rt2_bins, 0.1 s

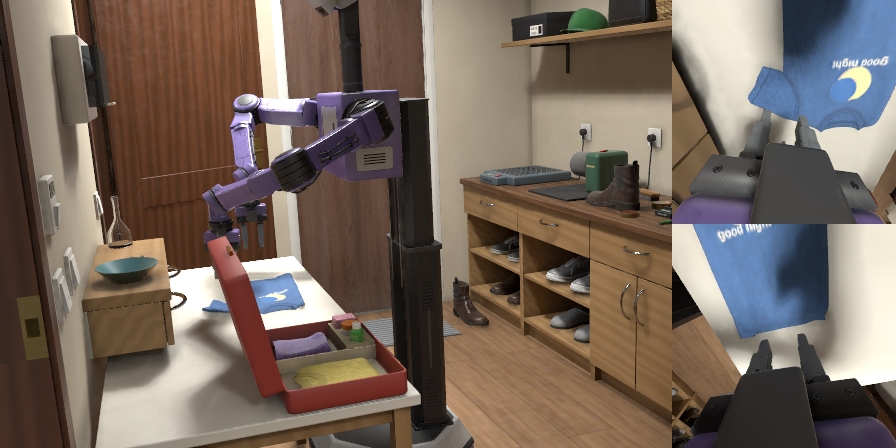R 373 -120 132, 0 1 -100, 100 -6 0, 39. L 484 105 106, 1 0 -100, -97 24 -1, 37. Base. Camera 605 2077 619, -22 -96 -20, -97 24 -7

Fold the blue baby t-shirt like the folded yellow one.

0 128 128 128 128 128 128 150 120 131 131 128 129 136 148 128 128 128
